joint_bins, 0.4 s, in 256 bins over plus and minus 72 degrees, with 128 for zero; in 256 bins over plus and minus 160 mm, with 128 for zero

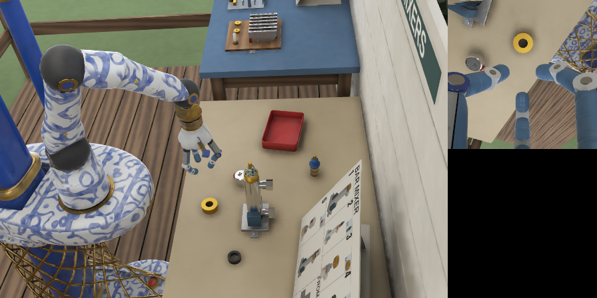R joints 38 22 71 130 -31 46 -134, 367 134 195, 2 0 -100, -99 -12 -2, 36, tips 0 -26 146, 23 13 146, -22 13 145. Torso joints 538. Base. Camera 800 -828 1227, -26 68 -68, 96 25 -11

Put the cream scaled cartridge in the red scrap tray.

132 128 130 100 136 153 122 71 128 122 131 134 132 131 121 132 131 128 128 128 128
